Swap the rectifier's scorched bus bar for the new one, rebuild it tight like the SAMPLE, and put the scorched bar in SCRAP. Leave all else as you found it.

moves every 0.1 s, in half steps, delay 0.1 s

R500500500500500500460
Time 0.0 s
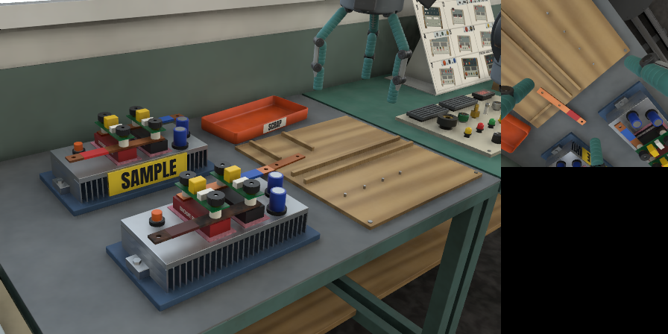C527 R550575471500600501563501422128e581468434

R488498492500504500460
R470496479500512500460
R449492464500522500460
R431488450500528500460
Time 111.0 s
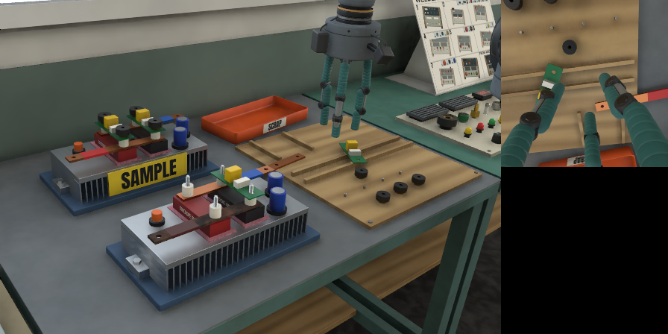C527 R547599492500600500474500404056e566489452

R440468418498484501500
R440470418497486499500
R438474419497486499500
R440478418500484500500
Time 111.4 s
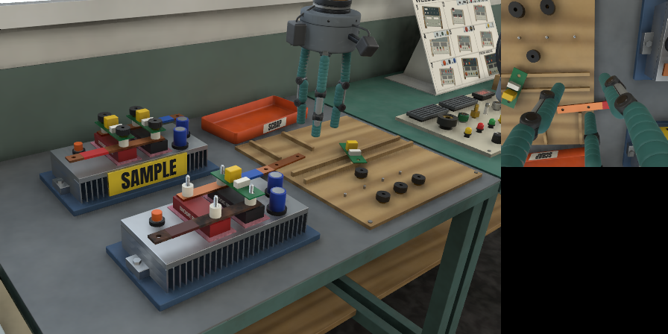C527 R533592475500600500484500401056e561483437

R439480417500484500500
R439480417498484501500
R437484417498484501500
R436486415498484501500
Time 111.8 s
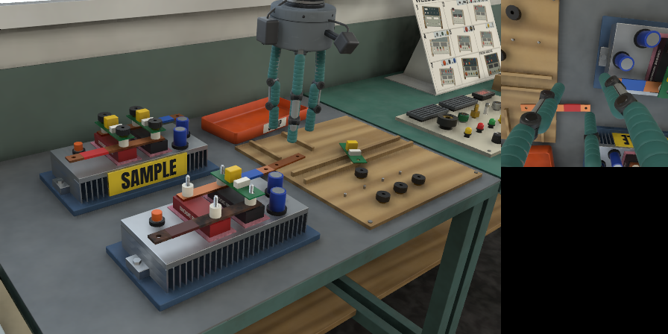C527 R520588457500600500497500400056e555481425

R436490415500484500500
R436494415500484500500
R437502417498484501500
R445514427498486501500
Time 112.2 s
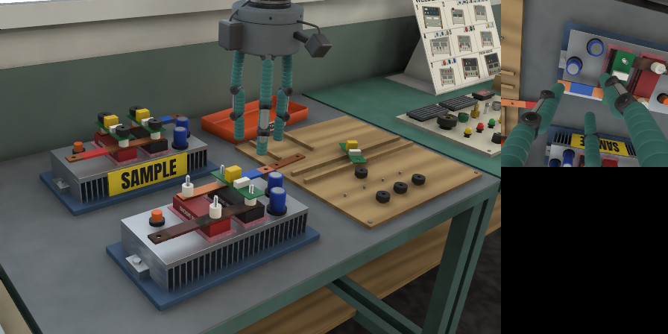C527 R506586439500600500509500400056e549481413

R458528442498490501500
R473540463501494502500
R488550485
R497546499
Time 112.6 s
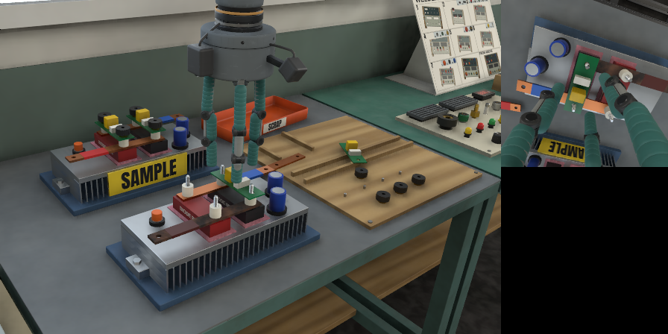C527 R497593428501600500515500401056e542486407

R501534502498500501500
R501520502
hold
hold
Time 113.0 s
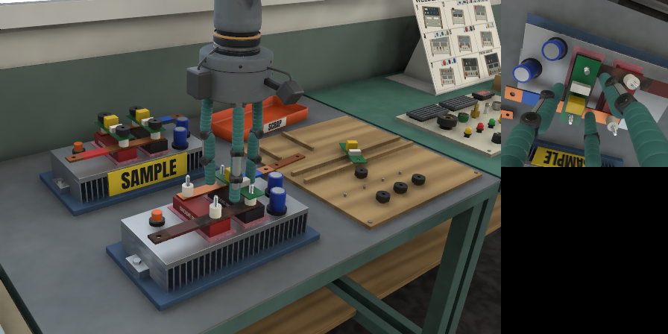C527 R497600428501600500515500401056e539490408

hold
hold
R499500498500500500485
hold
hold
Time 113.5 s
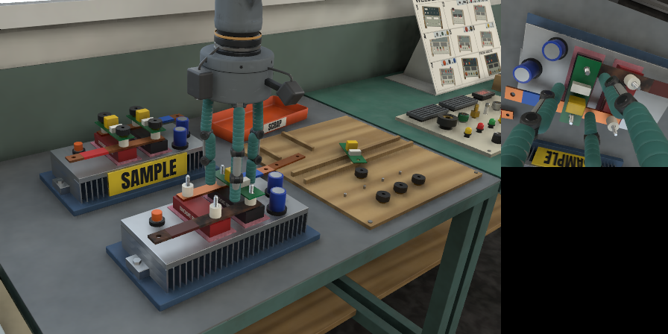C527 R497600428500600500515500401054e539490408

hold
R500498500
R500488500
R500476500500500500496
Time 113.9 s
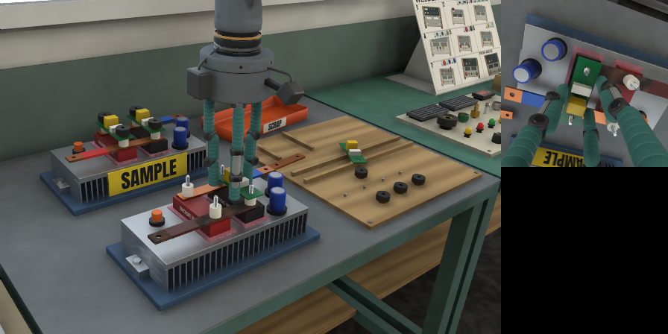C527 R497599428500600500515500401044e539490408

R500464500
R501454504
R512454519500504500500
R525460535500508500500
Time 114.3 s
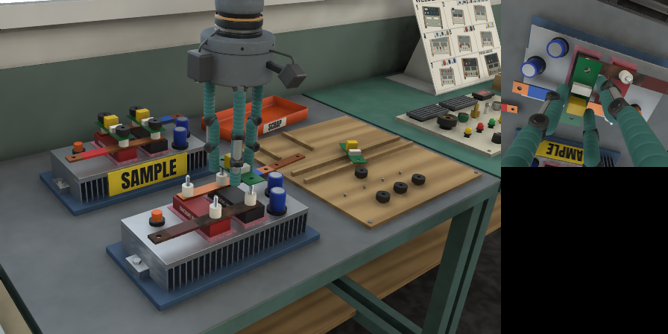C527 R497592428500600500515500401044e542486407

R541476559500512500500
R552492576499516498500
R556506583499518498500
R555512584500518500500
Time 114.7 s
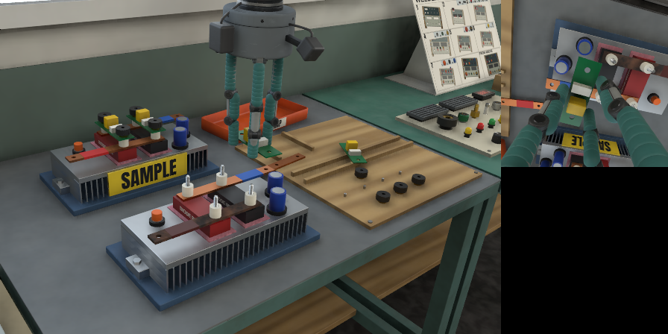C527 R506587439500600500507500400044e548482413

R556518581500518500500
R556520581500518500500
R556524581502518499500
R554528582502518499500
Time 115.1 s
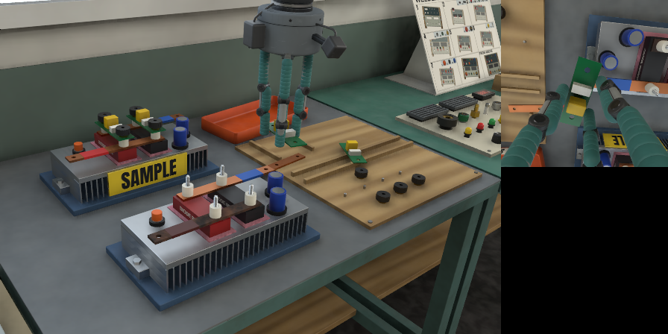C527 R518590457500600499493499400044e553482425

R553530580502518499500
R553532580500518500500
R552536578500516500500
R552540578500516500500
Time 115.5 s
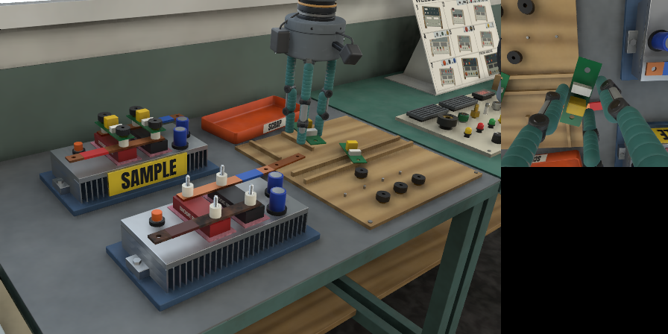C527 R530597474500600499480499402044e557486438

R551544575502516499500
R548548572502516499500
R541558559503512501500
R530562544503510501500
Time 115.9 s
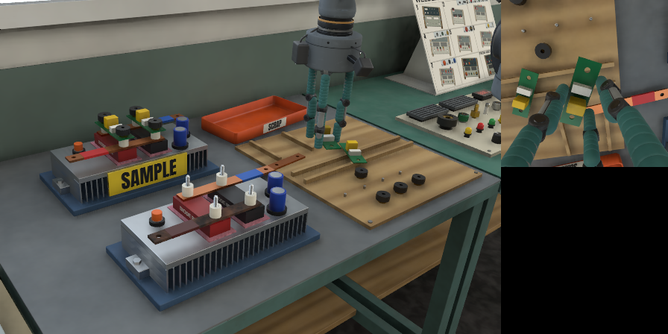C527 R541606490500600499468499405044e561493452

R516556524
R505544507
R500530500
R499518498
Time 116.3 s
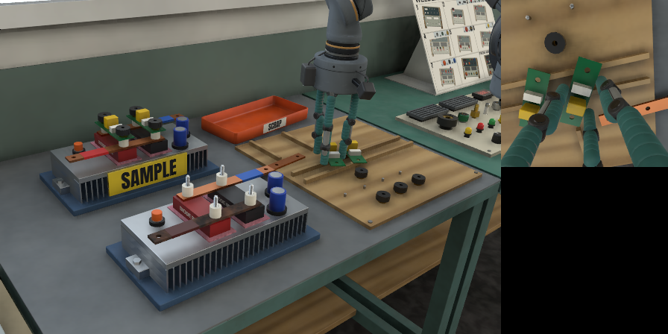C527 R546618497500600500464500407044e562501460

hold
R499502498
hold
hold
R498502501500500500510
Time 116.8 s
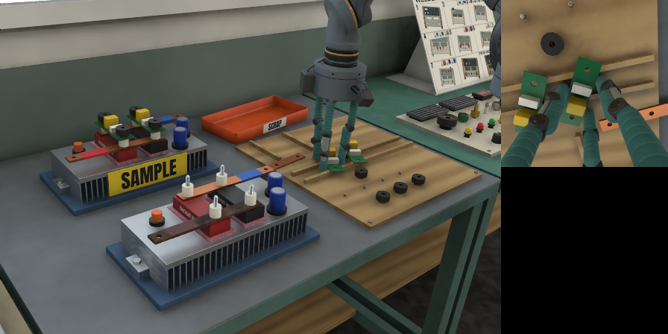C527 R546621496500600500464500407044e561503461

R498502501500500500509
hold
R500500500
hold
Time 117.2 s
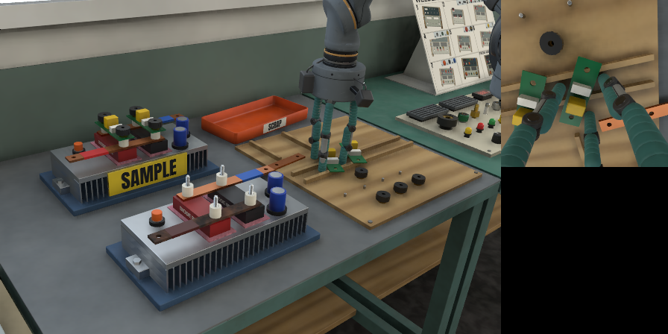C527 R545621496500600500464500407053e561503461

hold
R500484500
R500454500
R494432490500496500500
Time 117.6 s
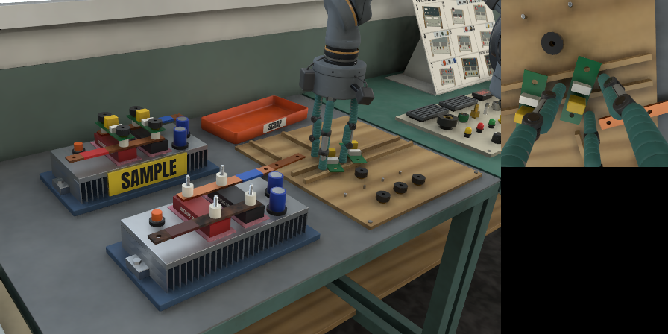C527 R545618496500600500464500407053e562502460

R482430471500490500500
R469440448499482498500
R457448429499476498500
R451456418497472499500
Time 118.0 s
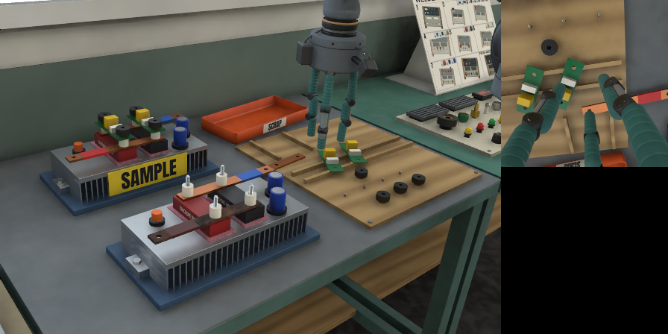C527 R541604489500600501473501404053e562492451

R450460417498470501500
R450466417500470500500
R447470414499470498500
R446472412497470499500
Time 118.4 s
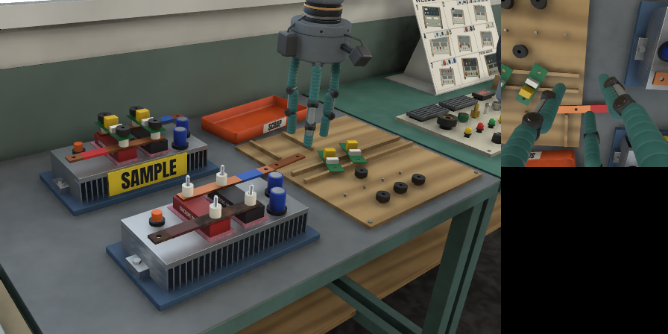C527 R529596471500600501495501400053e558484437

R447474414498470501500
R448476413498468501500
R448478411498468501500
R447482414500470500500
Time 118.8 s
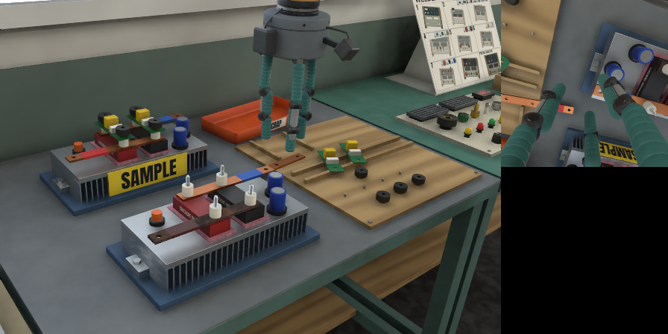C527 R517590452500600500519500402053e554481423

R447484414500470500500
R446486412498468501500
R445490410498468501500
R446496412500468500500
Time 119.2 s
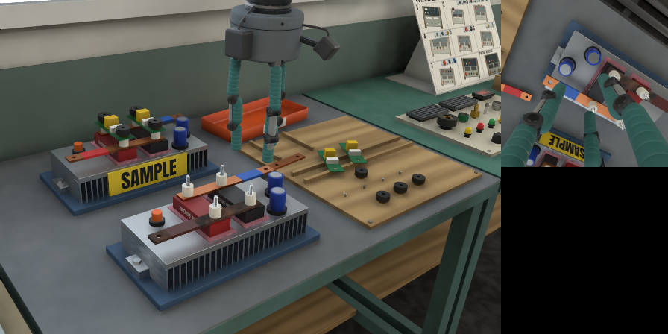C527 R505587433500600500541500409053e549480411

R446502412500470500500
R451512420498472501500
R462528437498478501500
R476544462498486501500
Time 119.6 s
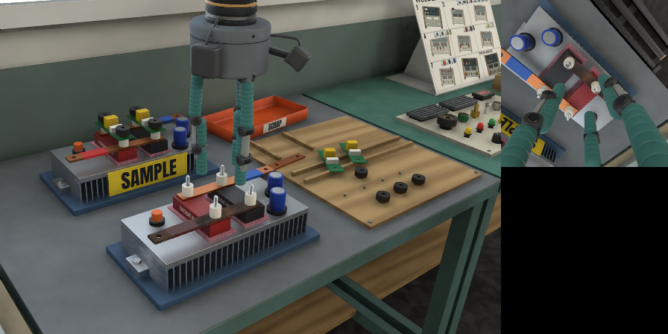C527 R494588415501600500560500420053e543483401

R490556485e477532490
R497554499
R501540502
R501522502
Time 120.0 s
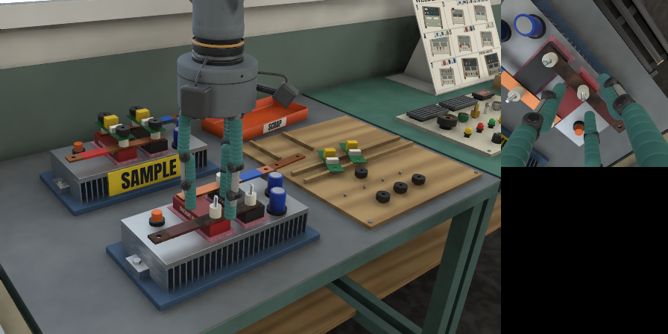C527 R492599412501600500563499422053e537490399

R501510502
hold
hold
hold
R500500500500500500460
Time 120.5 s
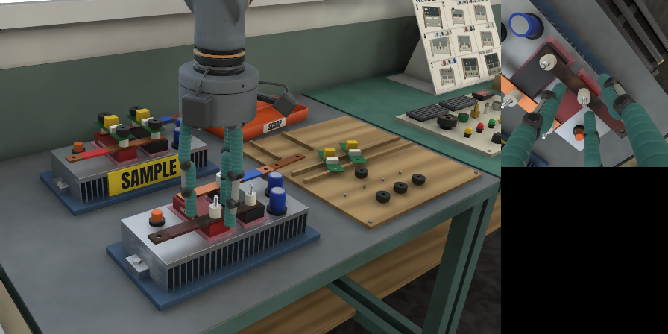C527 R492601412500600500563500422053e536491399

hold
hold
hold
hold
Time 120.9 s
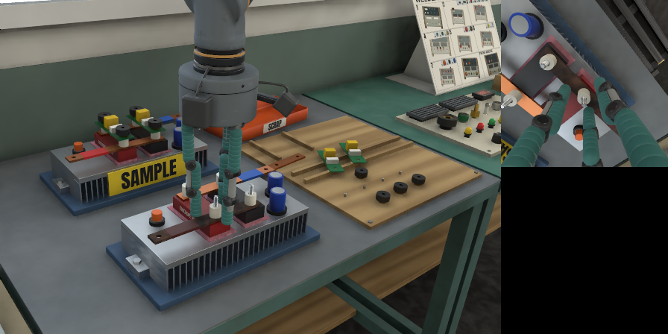C527 R492601412500600500563500422035e536491399

hold
hold
hold
R500494500
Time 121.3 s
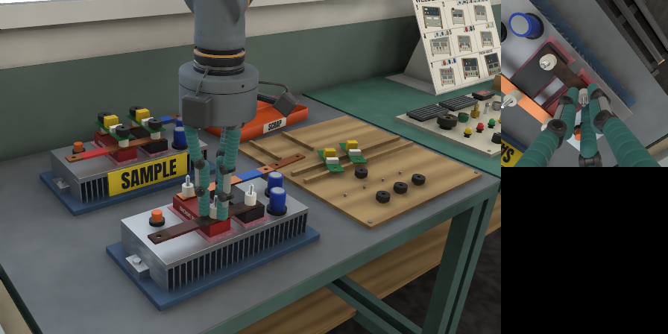C527 R492601412500600500563500422016e536491399

R500484500500500500496
R500476500
R500474500
R500468500
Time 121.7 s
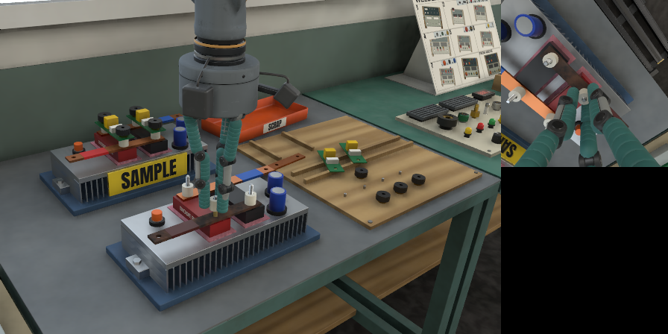C527 R492598412500600500563500422016e537489399

R498458501
R509452507
R529454519
R553466535
